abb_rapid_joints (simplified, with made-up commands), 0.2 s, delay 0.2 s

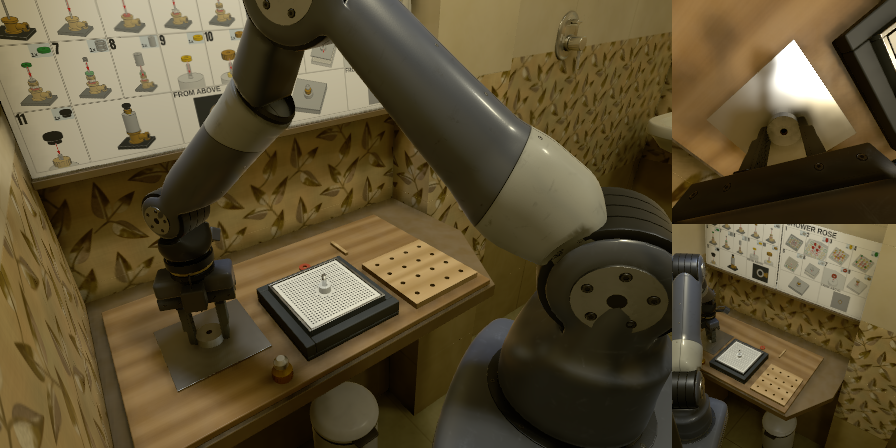R joints -7 55 78 0 47 55, 561 64 33, -1 0 -100, -74 -67 1, 40. Torso joints 520. Base. Camera 109 390 492, 46 -75 -47, -87 -50 -5
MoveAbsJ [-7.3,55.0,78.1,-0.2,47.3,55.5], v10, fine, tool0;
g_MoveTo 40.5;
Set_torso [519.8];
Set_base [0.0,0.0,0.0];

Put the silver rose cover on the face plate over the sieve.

MoveAbsJ [-6.0,47.3,80.1,-0.2,53.2,54.3], v300, fine, tool0;
g_MoveTo 30.6;
